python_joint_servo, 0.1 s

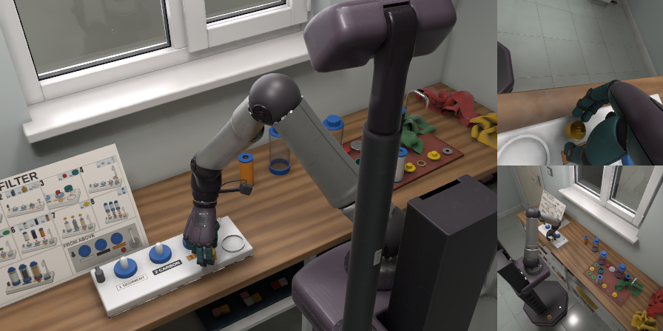R joints -38 41 -14 100 42 58 -139, 393 248 859, 12 -12 -99, -72 68 -17, 36, tips 15 21 124, 23 72 125, 6 73 125, -10 40 66, -21 39 60. Torso joints 673. Base. Camera -507 595 1868, 70 -37 -61, -49 -87 -4
arm.servo_j([-0.657, 0.719, -0.237, 1.752, 0.730, 1.008, -2.423])
arm.gripper.move(0.036)
arm.move_thumb(0.015, 0.021, 0.124)
arm.move_index(0.023, 0.072, 0.125)
arm.move_middle(0.006, 0.073, 0.125)
arm.move_ring(-0.010, 0.040, 0.066)
arm.move_little(-0.021, 0.039, 0.060)
torso.move(0.673)
base.move(0.000, 0.000, 0.000)

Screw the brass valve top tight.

arm.servo_j([-0.656, 0.723, -0.235, 1.752, 0.732, 1.004, -2.424])
arm.gripper.move(0.030)
arm.move_thumb(0.015, 0.024, 0.124)
arm.move_index(0.023, 0.067, 0.125)
arm.move_middle(0.006, 0.069, 0.125)
